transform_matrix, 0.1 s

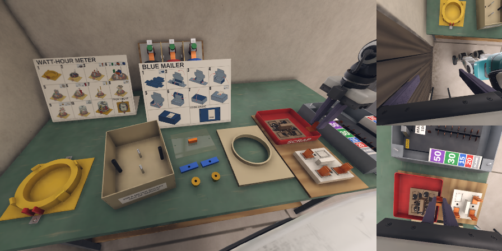R 348 -644 119, 1 -1 -100, -98 20 -1, 19. L 139 506 413, 0 0 -100, 0 -100 0, 128. Base. Head -20 44. Camera 147 -28 493, 68 -25 -69, -34 -94 0
right matrix: -0.202 -0.979 0.006 0.348 -0.979 0.201 -0.011 -0.644 0.010 -0.008 -1.000 0.119; gripper: 0.019
left matrix: 1.000 0.000 -0.001 0.139 0.000 -1.000 0.001 0.506 -0.001 -0.001 -1.000 0.413; gripper: 0.128
base: 0.000 0.000 0.000
head: -0.350 0.768

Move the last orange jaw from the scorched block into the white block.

right matrix: -0.202 -0.979 0.000 0.299 -0.979 0.202 -0.001 -0.640 0.001 0.000 -1.000 0.110; gripper: 0.000
left matrix: 1.000 0.000 0.000 0.139 0.000 -1.000 0.000 0.506 0.000 0.000 -1.000 0.413
